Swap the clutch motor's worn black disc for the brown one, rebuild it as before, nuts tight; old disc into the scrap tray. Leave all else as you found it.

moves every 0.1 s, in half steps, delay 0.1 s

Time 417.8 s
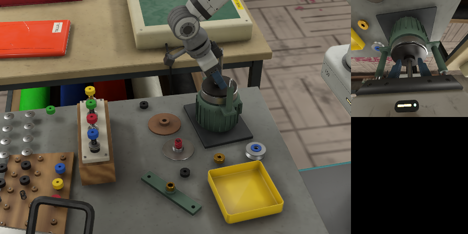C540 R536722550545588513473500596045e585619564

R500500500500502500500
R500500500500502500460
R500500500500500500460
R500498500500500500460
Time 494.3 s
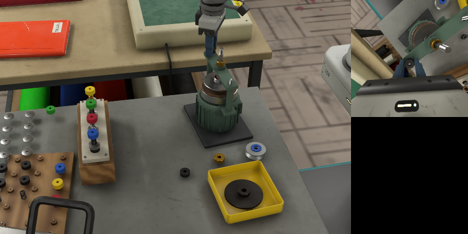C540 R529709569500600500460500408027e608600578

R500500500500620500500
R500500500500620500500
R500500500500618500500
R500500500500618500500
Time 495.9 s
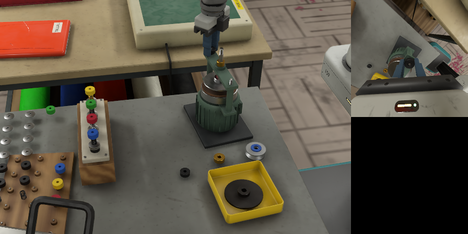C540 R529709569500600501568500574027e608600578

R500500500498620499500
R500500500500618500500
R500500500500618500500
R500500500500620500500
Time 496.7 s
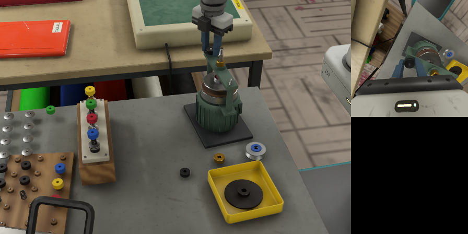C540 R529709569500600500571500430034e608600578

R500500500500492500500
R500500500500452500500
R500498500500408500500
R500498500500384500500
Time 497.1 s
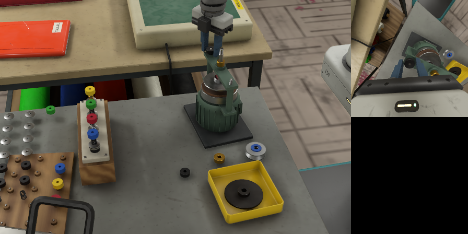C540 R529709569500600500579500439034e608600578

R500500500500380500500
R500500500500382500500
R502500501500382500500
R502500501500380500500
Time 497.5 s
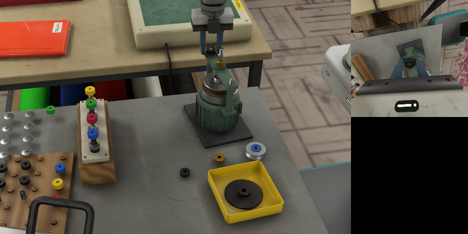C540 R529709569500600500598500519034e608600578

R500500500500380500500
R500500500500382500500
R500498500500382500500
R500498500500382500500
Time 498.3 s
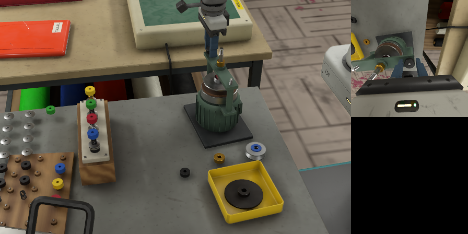C540 R529709569500600500464500593034e608600578

R500500500500380500500
R500500500500380500500
R502500501499382502500
R500500500499382502500
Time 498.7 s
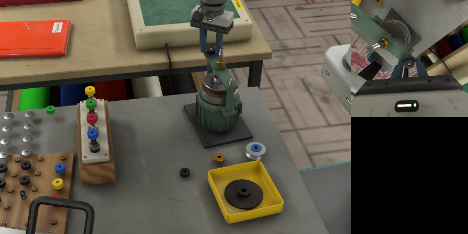C540 R529709569500600500405500532034e607601578

R500498500500382500500
R500498500500380500500
R500500500500380500500
R502500501499382502500
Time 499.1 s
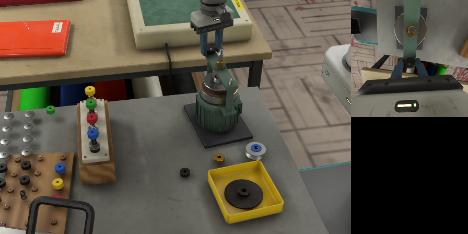C540 R529709569500600500414500448034e607600578

R500500500499390502466
R500498500500430500500
R500500500500472500500
hold
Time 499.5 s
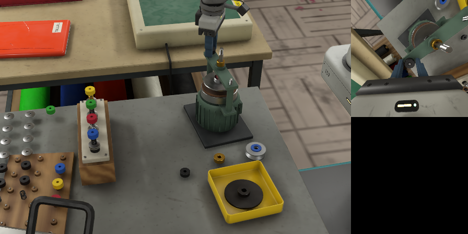C540 R529709569500600500471500404031e607600578

hold
hold
R500500500500510500500
R500500500500550500500
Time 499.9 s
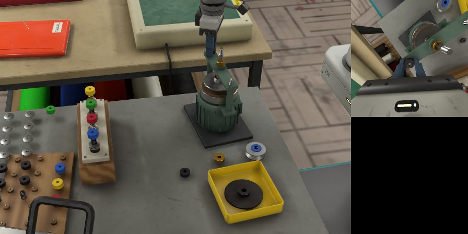C540 R529709569500600500473500404027e608600578

R500500500500592500500
R500500500500614500500
R500500500501618498500
R500500500501620498500
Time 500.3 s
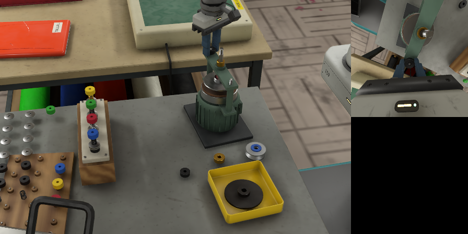C540 R529709569500600500419500441027e608600578

R500500500501620498500
R500500500501620498500
R500500500499620497500
R500500500499620497500
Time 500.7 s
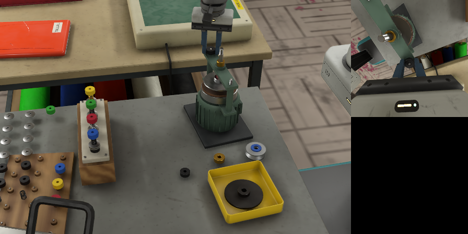C540 R529709569499600500403499525027e608600578

R500500500499620497500
R500500500498620499500
R500500500498620499500
R500500500498618499500
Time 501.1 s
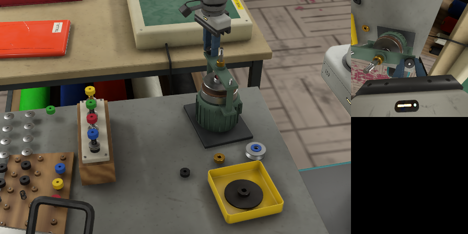C540 R529709569499600500457499590027e608600578

R500500500498618499500
R500500500498620499500
R500500500498620499500
R500500500498620499500
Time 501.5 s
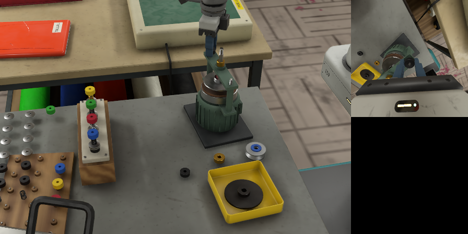C540 R529709569500600501542499591027e608600578

R500500500498620499500
R500500500498620499500
R500500500500620500500
R500500500500620500500
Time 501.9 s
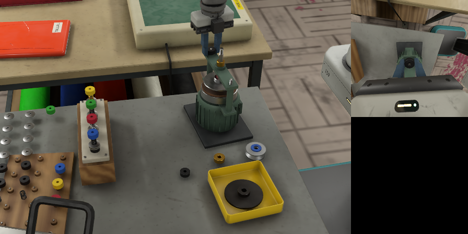C540 R529709569500600500597500526027e607600578

R500500500500616500500
R500500500500600500500
R500500500500582500500
R500500500500564500500
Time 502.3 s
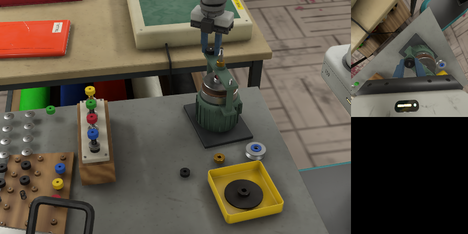C540 R529709569500600500588500452027e607600578

R502500501500550500500
R502500501500530500500
hold
hold
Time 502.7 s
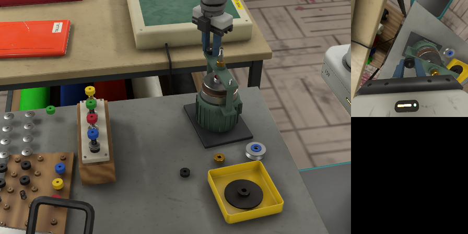C540 R529709569500600500571500429027e608600578

R500498500500502500510
R500496500500502500513
hold
hold
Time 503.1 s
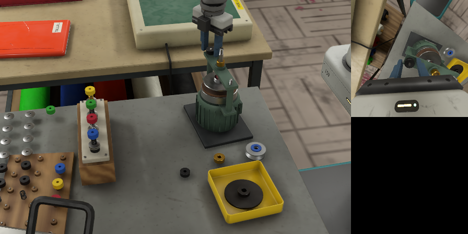C540 R529709569500600500570500429040e608600578

hold
R500496500
R500486500
R498474499
R491468491500490500500
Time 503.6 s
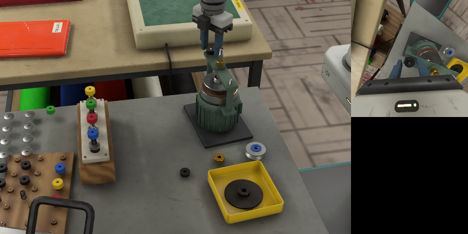C540 R529708569500600500570500428040e608600578

R481468479500476500500
R464484457500452500500
R451504434500428500500
R445524418500408500500
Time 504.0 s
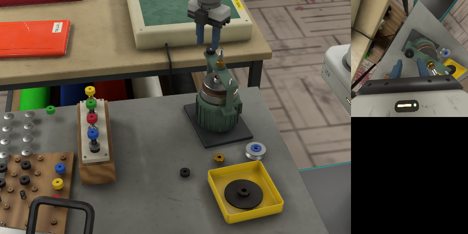C540 R525702564500600500582500443040e607601577

R447534410500396500500
R456542406499390502500
R462548404499388502500
R468552405500390500500
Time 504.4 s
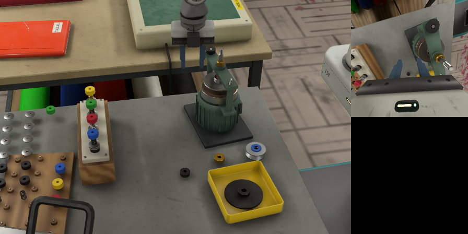C540 R514708546500600500599500512040e595609568

R472554405500390500500
R481558405497390501500
R488560406497390501500
R494564407499390502500
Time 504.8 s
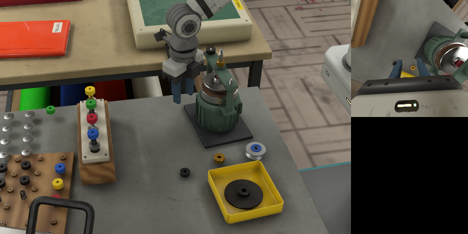C540 R508720525500600500559500581040e586620556

R497568409499390502500
R504574414500390500500
R508578423500394500500
R509580439498410499500
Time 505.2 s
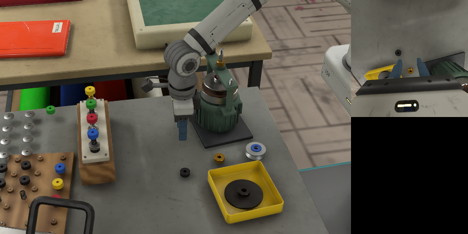C540 R508735506500600500482500598040e581633544

R509574457497428501500
R505556478499454502500
R503536490499478502500
R502516496
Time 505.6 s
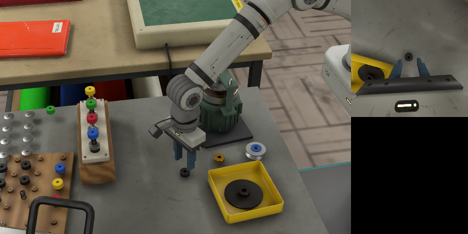C540 R509750496500600500434500575040e578643537

R500504500500498500500
hold
hold
R502512501
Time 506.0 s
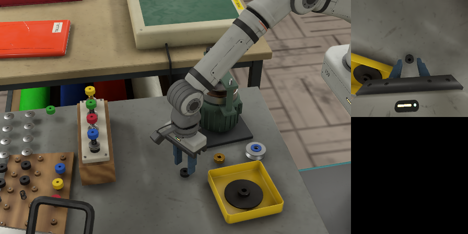C540 R509752496500600500432500573040e577644537

R502526501
R500532500
R500528500
R500516500
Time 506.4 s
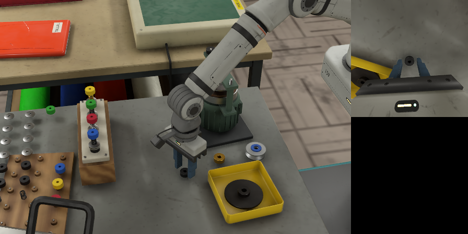C540 R510757496500600500432500573040e576647536

hold
hold
R502500501500500500460
hold
hold
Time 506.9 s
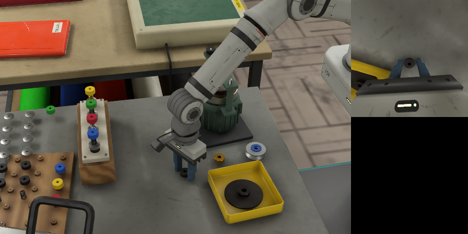C540 R510759496500600500432500573040e576648536

R500498500
hold
hold
hold
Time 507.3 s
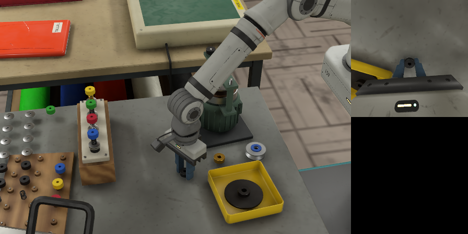C540 R510759496500600500432500573027e576648536

hold
R500486500
R500468500500498500500
R502440501500484500500
R504416505500464500500
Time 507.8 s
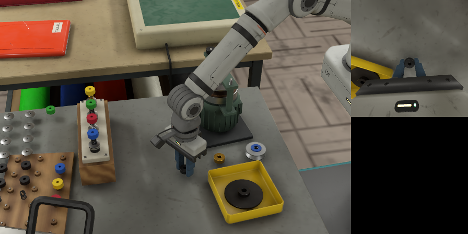C540 R510754496500600500431500572027e576646536

R510398512500434500500
R515390519500410500500
R525390526500398500500
R534394535500394500500
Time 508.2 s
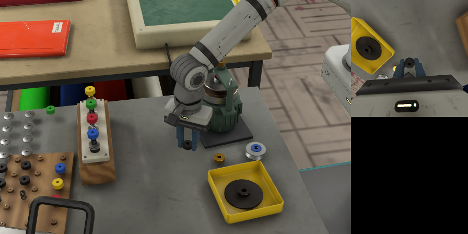C540 R512733498500600500404500527027e582633540

R541400548500392500500
R548410556500392500500
R555422564501392498500
R561430570503392499500
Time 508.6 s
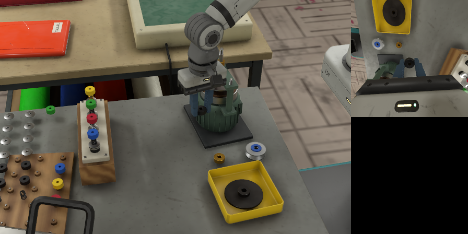C540 R521713509500600499413499451027e594617549

R566442577500392500500
R567454579500394500500
R562472572500404500500
R549490557500422500500
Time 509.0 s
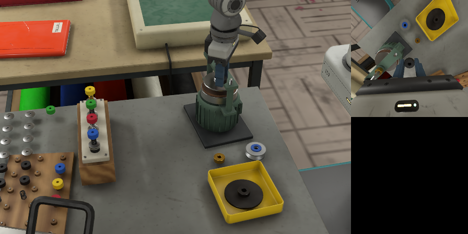C540 R535701525500600500472499404027e608603561

R530506533501450498500
R514516516503476499500
R504512506502492501500
R502504501
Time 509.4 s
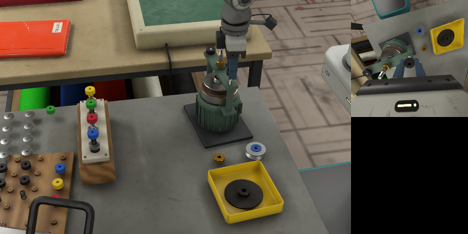C540 R540703531500600500504500400027e615599566

hold
hold
R498506499
R497512501
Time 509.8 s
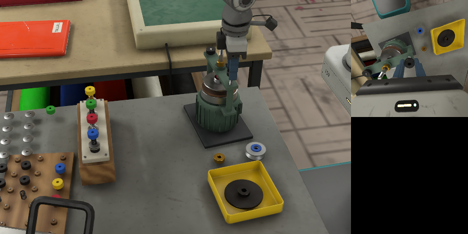C540 R541703531500600500504500400027e615599566

R498518499
R500520500
R500518500
R500518500
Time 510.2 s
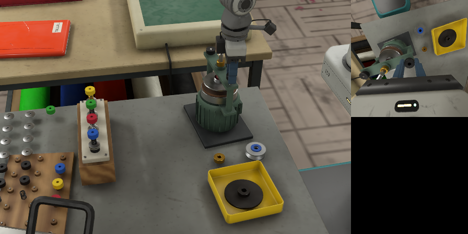C540 R540706531500600500504500400027e613599565

hold
hold
R500502500500548500500
R500502500500596500500
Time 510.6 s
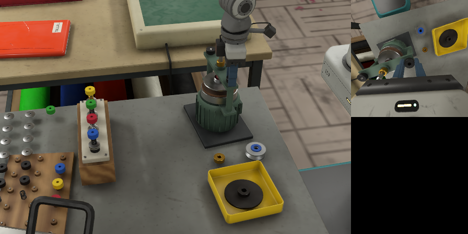C540 R540708531500600500500500400027e612600565

R500502500500618500500
R500502500500620500500
R500502500500620500500
R500502500500620500500
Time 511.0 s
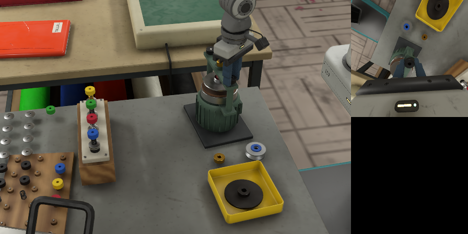C540 R540708531500600500426500433027e612600565

R500502500500620500500
R500502500500620500500
R498502499500620500500
R498502499500620500500
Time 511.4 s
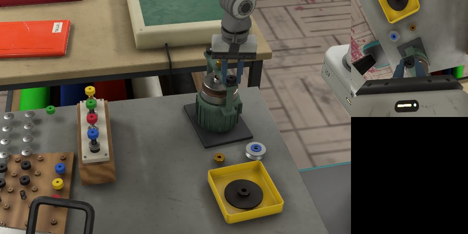C540 R540708531500600500401500514027e613600565

R498502499500622500500
R498502499500622500500
R498502499500620500500
R498502499500620500500
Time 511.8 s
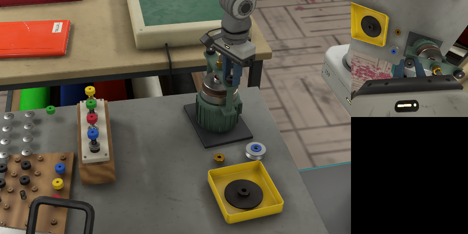C540 R540708531500600500447500585027e612600565

R498502499500620500500
R498502499500620500500
R498502499500620500500
R497502501500620500500
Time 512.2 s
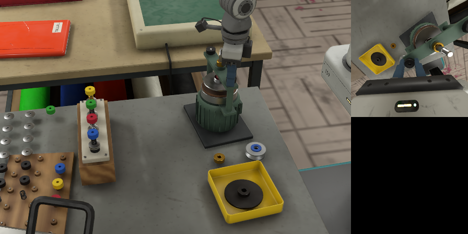C540 R540708531500600500531500595027e612600565

R497502501501620498500
R499502502501620498500
R499502502500620500500
R499502502500622500500
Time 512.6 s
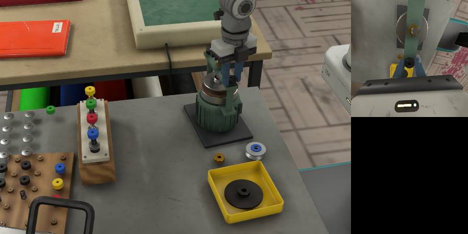C540 R540708531500600500593500538027e612600565

R499502502501622498500
R499502502501612498510
R499502502500570500508
R499502502500528500500
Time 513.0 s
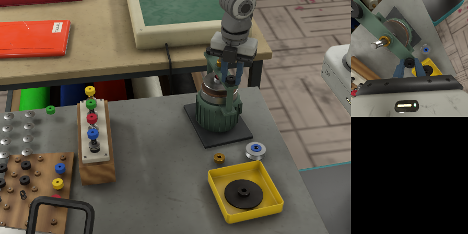C540 R540708531500600500591500458027e612600565

hold
R500498500499492497500
R501498498500452500500
R500500500500408500500
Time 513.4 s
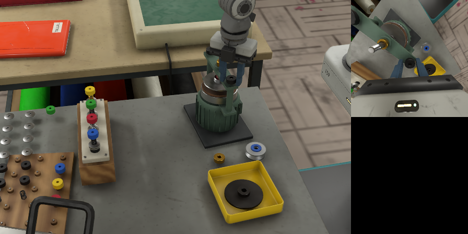C540 R540708532500600500591500459035e612600565

R500500500500386500500
R500498500500382500500
R500498500499380502500
R500500500500380500500
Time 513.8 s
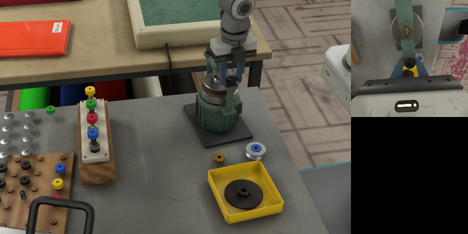C540 R540708531500600500592500539035e612600564

R500500500500382500500
R500500500500382500500
R502500501500380500500
R502500501500380500500
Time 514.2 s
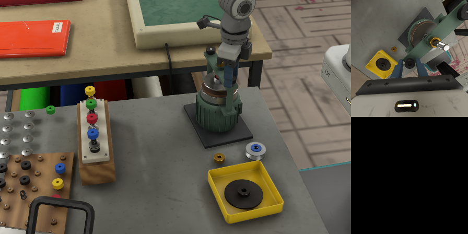C540 R540708531500600500530500596035e612600565

R500500500500382500500
R500500500500382500500
R500498500500380500500
R500500500500380500500
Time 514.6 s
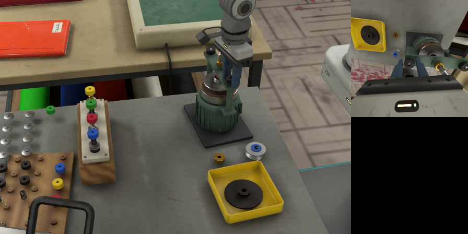C540 R540708531500600500446500584035e612600565

R500500500500382500500
R500500500500382500500
R500498500500382500500
R500500500499380502500
